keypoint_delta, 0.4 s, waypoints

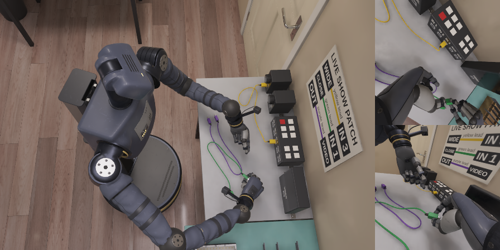R 305 1428 332, -1 87 49, 70 -34 62, 0, tips 15 36 123, 17 57 125, 7 44 70, -10 40 62, -21 40 55. L 304 1380 446, 20 40 -89, -35 -82 -45, 18, tips 15 -24 124, 15 -70 125, 6 -43 74, -10 -40 66, -21 -39 59. Base. Camera 2322, 3 93 38, 100 -3 0

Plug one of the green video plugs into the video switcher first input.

R513483531514479537506470538t502515495i502485494m500500497r500501497l501501498 L500500501498496498501503502t500500500i500501500m500500501r500500500l500500500 B500500500
